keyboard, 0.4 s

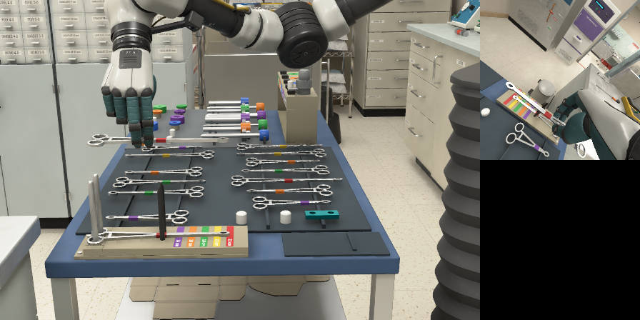R -155 259 929, 1 100 0, 7 0 -100, 8, tips 15 36 125, 23 58 125, 6 59 125, -10 43 56, -22 41 51. Base. Camera 426, 0 31 95, 100 1 0

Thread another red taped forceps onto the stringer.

> f46 s37 e1 x8
